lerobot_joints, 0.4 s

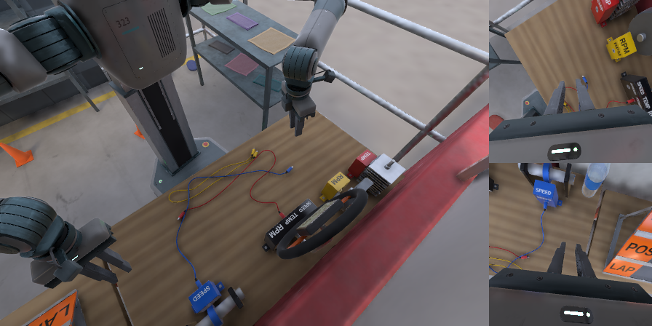R joints 112 78 -123 120 -101 69 -132, 519 -471 179, 23 -2 -97, -9 -100 0, 25. L joints 95 35 -102 110 -95 87 -43, 578 181 184, 7 14 -99, 88 -48 -1, 27. Torso joints 728. Base. Camera 792 -299 763, -37 38 -85, 74 67 -2
{"right_j1.pos": 112.4, "right_j2.pos": 78.2, "right_j3.pos": -122.5, "right_j4.pos": 119.6, "right_j5.pos": -101.3, "right_j6.pos": 69.2, "right_j7.pos": -131.8, "right_grip.pos": 19, "left_j1.pos": 94.8, "left_j2.pos": 34.8, "left_j3.pos": -101.5, "left_j4.pos": 110.2, "left_j5.pos": -95.3, "left_j6.pos": 87.3, "left_j7.pos": -43.3, "left_grip.pos": 21, "t1.pos": 728.3, "forward.pos": 0.0, "left.pos": 0.0, "turn_left.pos": 0.0}

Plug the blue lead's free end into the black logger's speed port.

{"right_j1.pos": 112.6, "right_j2.pos": 78.4, "right_j3.pos": -122.5, "right_j4.pos": 119.8, "right_j5.pos": -101.5, "right_j6.pos": 69.5, "right_j7.pos": -131.9, "right_grip.pos": 19, "left_j1.pos": 85.6, "left_j2.pos": 23.1, "left_j3.pos": -104.9, "left_j4.pos": 94.6, "left_j5.pos": -100.7, "left_j6.pos": 85.1, "left_j7.pos": -23.0, "left_grip.pos": 21, "t1.pos": 728.5, "forward.pos": 0.1, "left.pos": 0.0, "turn_left.pos": 0.0}
